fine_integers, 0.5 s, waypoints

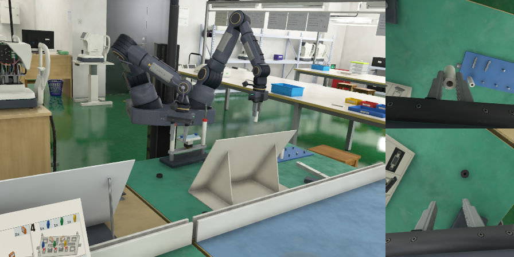R 505 -81 922, 13 -10 -99, -57 -82 1, 46. L 303 388 987, 0 0 -100, -47 88 0, 21. Base. Camera 1974 -493 1389, -92 30 -26, 29 95 7
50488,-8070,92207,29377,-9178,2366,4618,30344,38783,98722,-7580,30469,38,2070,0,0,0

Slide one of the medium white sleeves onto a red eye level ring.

51934,-15645,82288,30163,-8698,128,4618,29461,22613,106023,-7583,30508,-39,0,5,-7,-4
